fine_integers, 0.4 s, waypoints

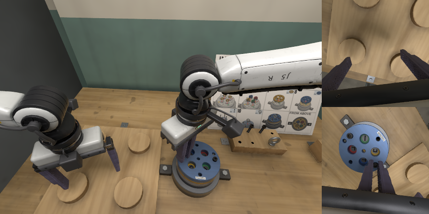R 376 -54 105, 0 0 -100, -64 77 0, 12. L 326 203 71, 0 0 -100, 38 -92 0, 128. Base. Camera 153 3 502, 73 3 -68, 3 -100 0
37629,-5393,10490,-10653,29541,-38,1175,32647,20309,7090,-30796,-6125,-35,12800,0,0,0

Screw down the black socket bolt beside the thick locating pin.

37630,-5391,10498,4213,31132,-45,0,32625,20318,7058,-30807,-6130,-47,12800,-5,-2,-4
